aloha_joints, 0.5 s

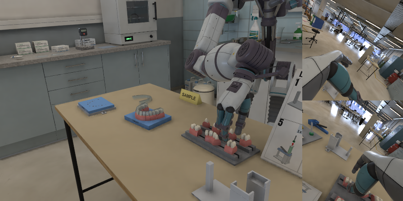R joints 56 2 -51 83 -2 -92 63, 751 129 88, 0 0 -100, 97 -26 0, 24, tips 21 27 153, 22 89 155, 8 54 93. L joints 40 33 0 124 45 -66 77, 714 221 464, 43 -81 -39, -89 -45 -5, 119, tips 21 13 152, 30 -130 154, 6 -130 154. Torso joints 527. Camera 1411 376 449, -71 -61 -34, -64 77 -6
[0.691, 0.583, -0.002, 2.161, 0.791, -1.152, 1.344, 1.00, 0.021, 0.013, 0.152, 0.030, -0.130, 0.154, 0.006, -0.130, 0.154, 0.981, 0.030, -0.897, 1.457, -0.026, -1.601, 1.099, 0.20, 0.021, 0.027, 0.153, 0.022, 0.089, 0.155, 0.008, 0.054, 0.093, 0.527]

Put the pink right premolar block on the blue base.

[0.691, 0.583, -0.002, 2.161, 0.791, -1.152, 1.344, 1.00, 0.021, 0.013, 0.152, 0.030, -0.130, 0.154, 0.006, -0.130, 0.154, 0.946, 0.027, -0.907, 1.403, -0.052, -1.527, 1.117, 0.14, 0.021, 0.033, 0.153, 0.022, 0.085, 0.155, 0.008, 0.054, 0.093, 0.526]
